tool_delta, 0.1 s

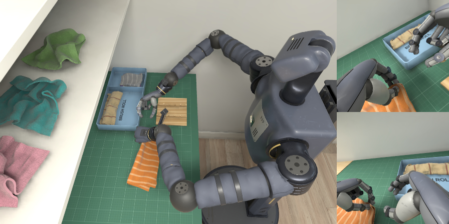R -109 948 744, -10 64 -76, -99 0 13, 33, tips 15 23 124, 24 71 125, 7 71 125, -10 40 66, -21 39 59. L -112 995 653, 4 95 32, 97 4 -23, 0, tips 16 -41 122, 23 -56 124, 6 -56 124, -10 -43 56, -22 -41 50. Base. Camera 1840, 0 78 63, 100 0 0

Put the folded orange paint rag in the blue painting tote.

R500500500500500500499t500500500i500501500m500499500r500500499l501500500 L503504491502505500499t501494498i500502499m499504499r500500500l500500500 B500500500
